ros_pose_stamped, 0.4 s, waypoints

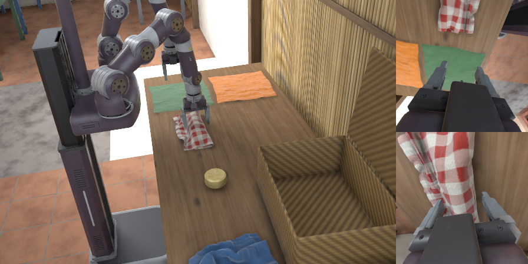R 380 17 45, 0 0 -100, 100 1 0, 92. L 321 219 191, -1 0 -100, -100 3 1, 69. Base. Camera 181 -1540 1011, 11 83 -54, 98 -18 -8
right_pose: {position: {x: 0.3796, y: 0.0167, z: 0.0450}, orientation: {x: 0.703, y: 0.711, z: 0.000, w: 0.002}}
right_gripper: {position: 0.0921}
left_pose: {position: {x: 0.3207, y: 0.2191, z: 0.1909}, orientation: {x: 0.697, y: -0.717, z: -0.005, w: 0.002}}
left_gripper: {position: 0.0687}
base: {forward: 0.0000, left: 0.0000, turn_left: 0.000}

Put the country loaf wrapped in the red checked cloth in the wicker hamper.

right_pose: {position: {x: 0.3798, y: 0.0173, z: 0.0310}, orientation: {x: 0.703, y: 0.711, z: 0.002, w: 0.002}}
left_pose: {position: {x: 0.3206, y: 0.2191, z: 0.1908}, orientation: {x: 0.697, y: -0.717, z: -0.005, w: 0.002}}
base: {forward: 0.0000, left: -0.0003, turn_left: 0.000}
